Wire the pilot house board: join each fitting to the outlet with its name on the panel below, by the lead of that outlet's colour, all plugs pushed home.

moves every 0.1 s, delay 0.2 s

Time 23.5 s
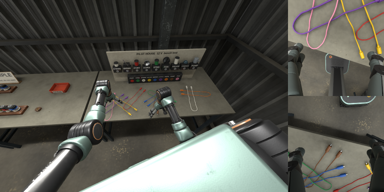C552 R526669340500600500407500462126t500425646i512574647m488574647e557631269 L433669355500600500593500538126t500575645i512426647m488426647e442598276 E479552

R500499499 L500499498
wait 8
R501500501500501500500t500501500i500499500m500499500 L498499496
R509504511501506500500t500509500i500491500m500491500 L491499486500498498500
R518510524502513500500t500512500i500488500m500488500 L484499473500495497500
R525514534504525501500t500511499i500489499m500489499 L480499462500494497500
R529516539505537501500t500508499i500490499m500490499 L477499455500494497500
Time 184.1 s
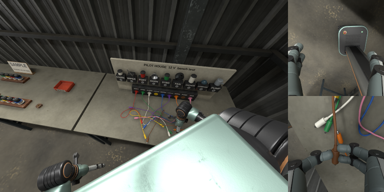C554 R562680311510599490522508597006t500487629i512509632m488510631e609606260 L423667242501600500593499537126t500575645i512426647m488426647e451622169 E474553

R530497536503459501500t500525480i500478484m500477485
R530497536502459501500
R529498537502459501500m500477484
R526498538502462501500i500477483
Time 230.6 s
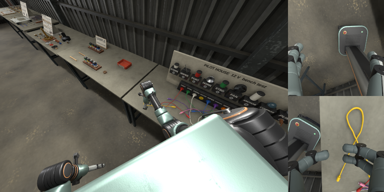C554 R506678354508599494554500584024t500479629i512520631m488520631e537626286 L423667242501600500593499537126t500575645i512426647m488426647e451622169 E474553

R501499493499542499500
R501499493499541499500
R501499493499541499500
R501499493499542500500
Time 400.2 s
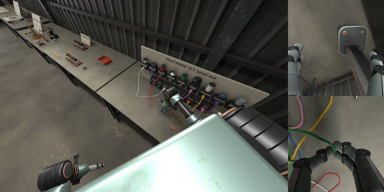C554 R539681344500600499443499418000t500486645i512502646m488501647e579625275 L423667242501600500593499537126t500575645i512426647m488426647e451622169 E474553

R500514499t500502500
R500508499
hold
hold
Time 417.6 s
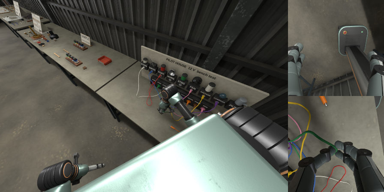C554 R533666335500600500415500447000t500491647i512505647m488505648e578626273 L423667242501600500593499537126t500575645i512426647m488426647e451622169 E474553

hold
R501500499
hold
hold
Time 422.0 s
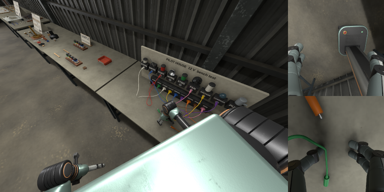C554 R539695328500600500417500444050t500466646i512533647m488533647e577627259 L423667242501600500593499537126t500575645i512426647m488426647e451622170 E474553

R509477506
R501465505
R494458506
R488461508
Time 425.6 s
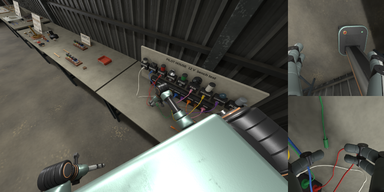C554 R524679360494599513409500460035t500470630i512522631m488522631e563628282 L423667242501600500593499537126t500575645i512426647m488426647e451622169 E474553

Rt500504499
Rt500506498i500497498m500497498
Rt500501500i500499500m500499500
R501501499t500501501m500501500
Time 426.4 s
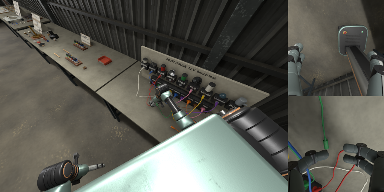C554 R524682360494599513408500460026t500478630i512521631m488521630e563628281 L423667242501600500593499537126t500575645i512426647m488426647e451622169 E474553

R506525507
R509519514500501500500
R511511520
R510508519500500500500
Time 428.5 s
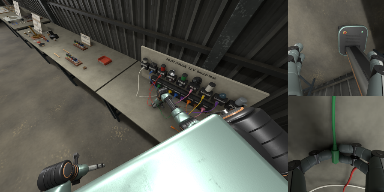C554 R529700368495599512408500461011t500484629i512512631m488512630e559626288 L423667242501600500593499537126t500575645i512426647m488426647e451622169 E474553

R500496499
R500492499
R499487497t500523482i500479487m500480487
R498483494
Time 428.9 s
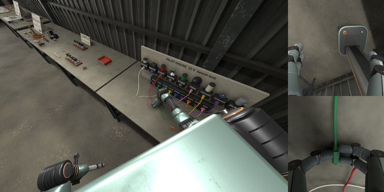C554 R529699368495599512408500461007t500487628i512511630m488511630e560626288 L423667242501600500593499537126t500575645i512426647m488426647e451622169 E474553

R493485484
R488489475
R489485477t500522484i500480488m500481488
R493475485t500519487i500483490m500483490
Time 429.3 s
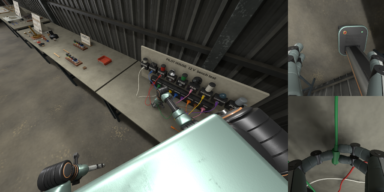C554 R527693363495599512408500461007t500487629i512511630m488511630e561627285 L423667242501600500593499537126t500575645i512426647m488426647e451622169 E474553

R497474493t500518488i500484491m500485491
R500480498t500520486i500482489m500483490
R501488500t500518488i500484491m500485491
R500494500
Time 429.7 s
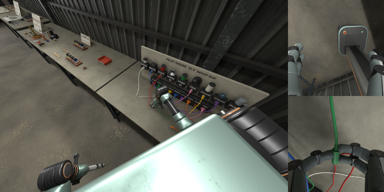C554 R524684358495599512408500461007t500487629i512511631m488511630e562628280 L423667243501600500593499537126t500575645i512426647m488426647e451622170 E474553

hold
hold
hold
hold
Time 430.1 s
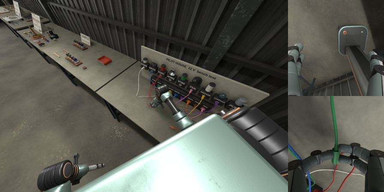C554 R524682358495599512408500461007t500487629i512511631m488511630e563628280 L423667242501600500593499537126t500575645i512426647m488426647e451622169 E474553

hold
hold
R501485499
R502470499500501500500
R509458503500507500500
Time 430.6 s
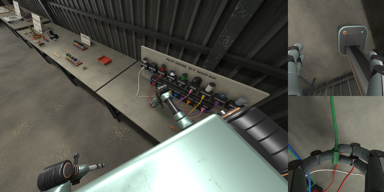C554 R524682358495599511408500461007t500487629i512511631m488511630e563628281 L423667242501600500593499537126t500575645i512426647m488426647e451622169 E474553

R518453507500513500500
R530456514500521500500t500519486i500483489m500484490
R540463519500527500500t500521484i500481488m500482489
R545468521499530500500t500523482i500479486m500480487
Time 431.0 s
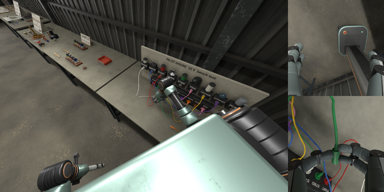C554 R530664361497599512404500474007t500487629i512511631m488511630e569625285 L423667242501600500593499537126t500575645i512426647m488426647e451622169 E474553

R547469522500532500500t500524480i500478485m500479486
R548472522500532500500
R547478521500530500500
R541495521500525500500
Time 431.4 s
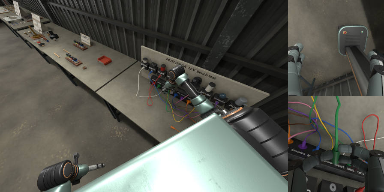C554 R549651370502599512402500518007t500487629i512511631m488511630e585614296 L423667242501600500593499537126t500575645i512426647m488426647e451622169 E474553

R534514520500519500500
R523522516500510500500
R513520513501504499500
R505512506501501499500
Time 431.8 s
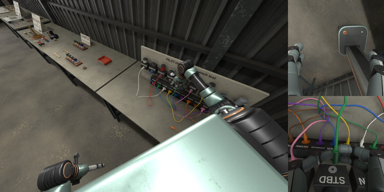C554 R565652380506599510413500549007t500487629i512511631m488511630e594604302 L423667242501600500593499537126t500575645i512426647m488426647e451622169 E474553

hold
R500499498
hold
hold
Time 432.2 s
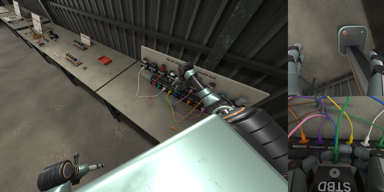C554 R568656383506599510414500551007t500487629i512511631m488511630e592606302 L423667242501600500593499537126t500575645i512426647m488426647e451622169 E474553

hold
R499498499
hold
R499498499
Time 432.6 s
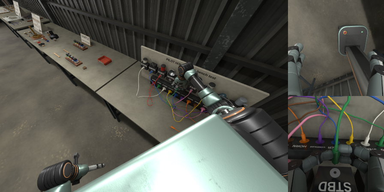C554 R568656383507599511414500551007t500487629i512511631m488511630e591606302 L423667242501600500593499537126t500575645i512426647m488426647e451622169 E474553

hold
hold
R503498503499500501500
R506497507
R507497508499500501500
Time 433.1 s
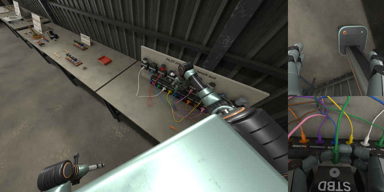C554 R568656383506599510414500551007t500487629i512511631m488511630e591606302 L423667242501600500593499537126t500575645i512426647m488426647e451622169 E474553

R506498507
R505498506
R505499505
R505498505
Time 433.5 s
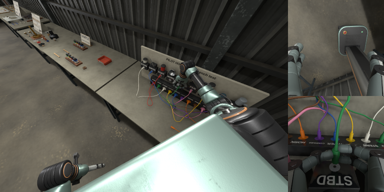C554 R570656387505599509414500551007t500487629i512511631m488511630e590604305 L423667242501600500593499537126t500575645i512426647m488426647e451622169 E474553

R505498505
R505498506
R507498508
R507497509
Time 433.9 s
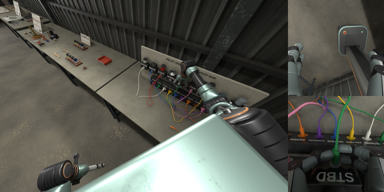C554 R572656389505600509414500551007t500487629i512511631m488511631e589604307 L423667243501600500593499537126t500575645i512426647m488426647e451622170 E474553

R507498509
R506497507
hold
R504498504
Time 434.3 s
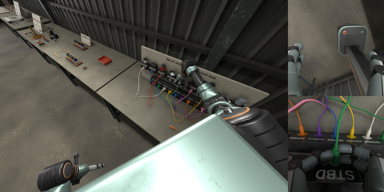C554 R573656391505600508414500551007t500487629i512511631m488511631e588603309 L423667243501600500593498537126t500575645i512426647m488426647e452622170 E474553

R501498501
R500498499
R499498498
hold
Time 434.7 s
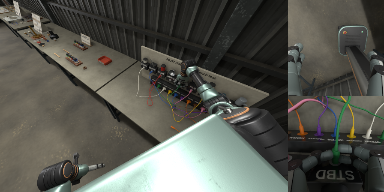C554 R573656390505599509414500551006t500487629i512511631m488511631e588604308 L423667243501600500593499537126t500575645i512426647m488426647e451622169 E474553

R499498498
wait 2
Rt500513491i500488493m500489493
Rt500499500i500499500m500499500
R499499498t500498500i500501500m500501500
Rt500498500i500502500m500503500
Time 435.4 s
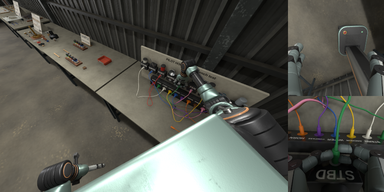C554 R572656389505599509414500551007t500487629i512511631m488511631e589604307 L423667242501600500593499537126t500575645i512426647m488426647e451622169 E474553

Rt500497500i500503500m500504500
Rt500493500i500508500m500508500
Rt500492500i500509500m500508500
Rt500496500i500506499
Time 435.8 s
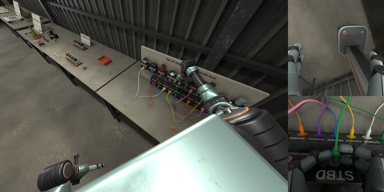C554 R572656389505599509414500551013t500484630i512513631m488513631e589604307 L423667242501600500593499537126t500575645i512426647m488426647e451622169 E474553

hold
hold
hold
hold
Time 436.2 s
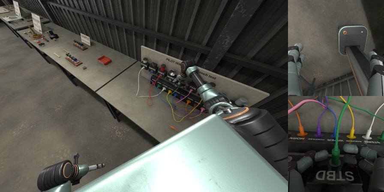C554 R572656389505599509414500551027t500478630i512521631m488521631e589604307 L423667242501600500593499537126t500575645i512426647m488426647e451622169 E474553

R497491495
R492478488
R485473475501494500500
R477477459501484500500
R473490448500474500500
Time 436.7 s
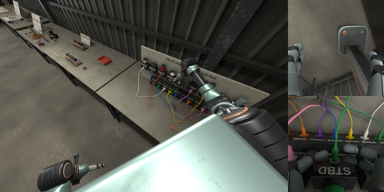C554 R570650386505599510413500550027t500478630i512521631m488521631e591603306 L423667242501600500593499537126t500575645i512426647m488426647e451622169 E474553

R473507443500467500500
R474521444500463500500
R475530446501460500500
R476533448501459501500
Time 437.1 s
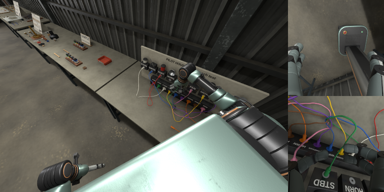C554 R559649365502599512401500512027t500478630i512521631m488521631e604598296 L423667242501600500593499537126t500575645i512426647m488426647e451622169 E474553

R476535448500458501500
R480533449500460501500
R484533445501461501500
R496528446501466501500
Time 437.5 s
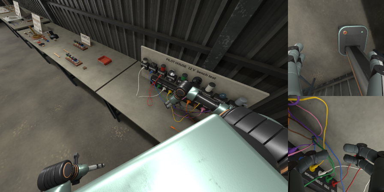C554 R549664343494599512411500454027t500478630i512521631m488521631e609600282 L423667242501600500593499537126t500575645i512426647m488426647e451622169 E474553

R513520450500473500500
R522515458500481500500
R519514470500491501500
R512511482499497501500
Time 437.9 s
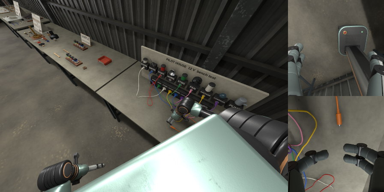C554 R551675322489599509441501419027t500478630i512521631m488521631e615598269 L423667243501600500593499537126t500575645i512426647m488426647e451622170 E474553

R505505492
hold
hold
hold
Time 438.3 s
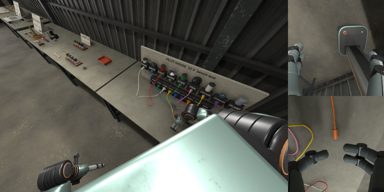C554 R555678315487599508445499416027t500478630i512521631m488521631e621587268 L423667242501600500593499537126t500575645i512426647m488426647e451622169 E474553

hold
hold
R500500500
R500500500
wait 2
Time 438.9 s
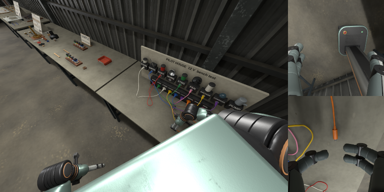C554 R555679315487599508445499416027t500478630i512521631m488521631e621587269 L423667242501600500593499537126t500575645i512426647m488426647e451622170 E474553

R502510499500500498500
R503522498499500497500
R503532497498499496500
R503537497497499495500
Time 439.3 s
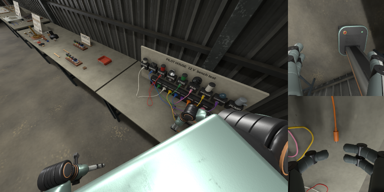C554 R556682315489599507445500416027t500478630i512521631m488521631e620590266 L423667242501600500593499537126t500575645i512426647m488426647e451622169 E474553

R501534497498500496500
R500526499
R500517500
R500508500
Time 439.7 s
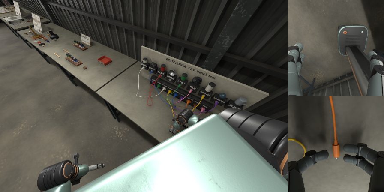C554 R557696314494600504446500416027t500478630i512521631m488521631e606608254 L423667243501600500593499537126t500575645i512426647m488426647e451622170 E474553

hold
hold
Rt500506500i500496500m500495500
Ri500495500
Rt500505500i500495500m500494500
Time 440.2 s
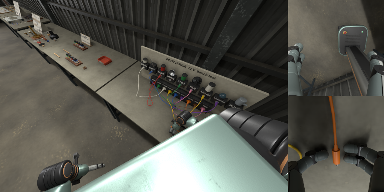C554 R557700314494600504446500416027t500478630i512521631m488521631e602611251 L423667243501600500593499537126t500575645i512426647m488426647e451622170 E474553

Rt500503500i500495500m500494500
Rt500502500i500495500m500494500
Rt500503500i500495500m500494500
Rt500498499i500495500m500500499
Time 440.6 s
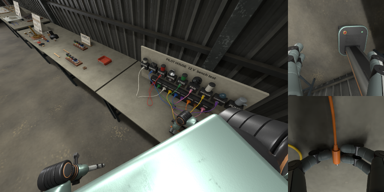C554 R557700314494600504446500416015t500484630i512516631m488515631e603611251 L423667243501600500593499537126t500575645i512426647m488426647e451622170 E474553

Rt500503497i500497498m500496497
Rt500514491i500490494m500488493
Rt500522485i500484489m500482489
Rt500517489i500487492m500486492
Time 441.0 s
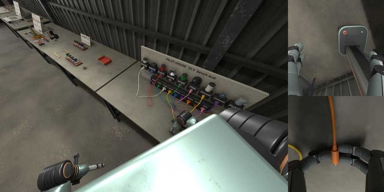C554 R558700314494600504446500416011t500483629i512511631m488512630e603611252 L423667243501600500593499537126t500575645i512426647m488426647e451622170 E474553

R499496499t500517489i500486492m500485492
R499491499i500485491m500484491
R500485500t500518488i500484491m500483491
R500480500t500519487i500484490
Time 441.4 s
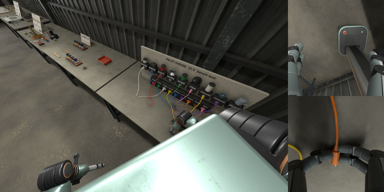C554 R557699314494600504445500416007t500487628i512511630m488511630e603611251 L423667242501600500593499537126t500575645i512426647m488426647e451622170 E474553

R500475499i500483490m500482490
R500472499t500520486i500483489m500481489
R500472500i500482488
R500478500t500521485
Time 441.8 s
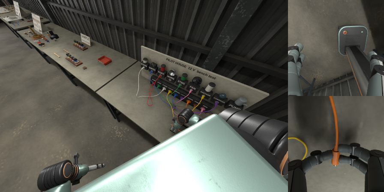C554 R557692314494600504445501416007t500487629i512510631m488510630e609605255 L423667243501600500593499537126t500575645i512426647m488426647e451622170 E474553

R499487500t500522483i500481487m500479487
Rt500524482i500479486m500478486
R499499499
Rt500524481i500479485
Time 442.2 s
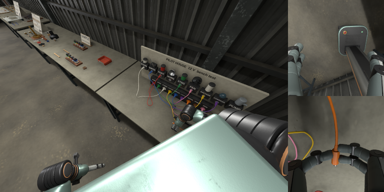C554 R557682314494600504446501416006t500487629i512510631m488510630e616596262 L423667242501600500593499537126t500575645i512426647m488426647e451622169 E474553

hold
hold
hold
hold
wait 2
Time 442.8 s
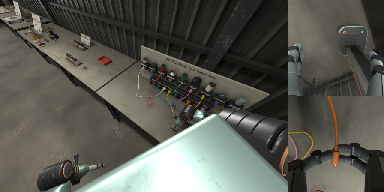C554 R557682314494600504446500416006t500487629i512510631m488510630e616596262 L423667242501600500593499537126t500575645i512426647m488426647e451622170 E474553

hold
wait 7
R498488508500502500500
R497477518500506500500
R494470532500513500500
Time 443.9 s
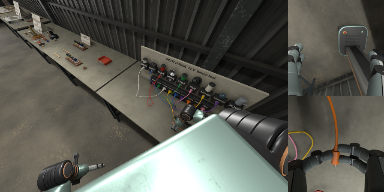C554 R557682314494600504445500416006t500487629i512510631m488510630e616596262 L423667243501600500593499537126t500575645i512426647m488426647e451622170 E474553

R492469542499519500500
R491471549500524500500
R491473552500529499500
R490475552500532500500
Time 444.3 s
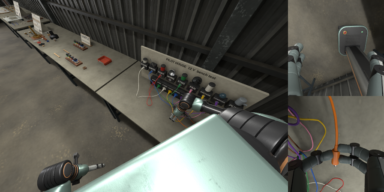C554 R555670329495600505429500430006t500487629i512510631m488510630e617592275 L423667242501600500593499537126t500575645i512426647m488426647e451622169 E474553

R489475553500533500500
R490476553500534500500
R490476553500535499500
R490475553501534499500
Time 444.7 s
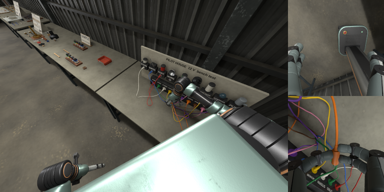C554 R550659352498600506404500470006t500487629i512510631m488510630e604605285 L423667242501600500593499537126t500575645i512426647m488426647e451622170 E474553

R489475553501533499500
R490478554501530500500
R491483553501527500500
R495499548501523500500
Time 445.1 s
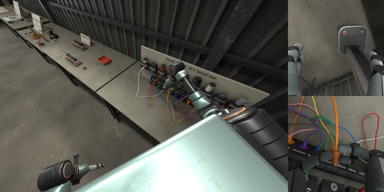C554 R546650375501600505402500520006t500487629i512510631m488510630e582612301 L423667242501600500593499537126t500575645i512426647m488426647e451622169 E474553

R501515540501518499500
R507523526501510499500
R509521516
R507512507
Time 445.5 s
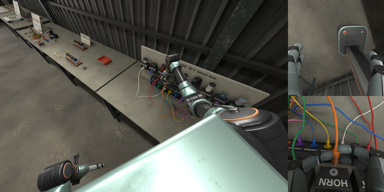C554 R545652394503600504413501549006t500487629i512510631m488510630e565608315 L423667242501600500593499537126t500575645i512426647m488426647e451622169 E474553

hold
R501499499
hold
hold
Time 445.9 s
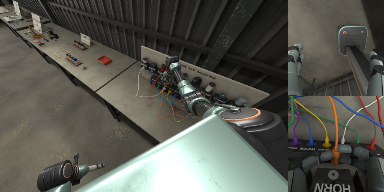C554 R547656397503600505413500550006t500487629i512510631m488510630e563606317 L423667242501600500593499537126t500575645i512426647m488426647e451622169 E474553

hold
hold
hold
hold
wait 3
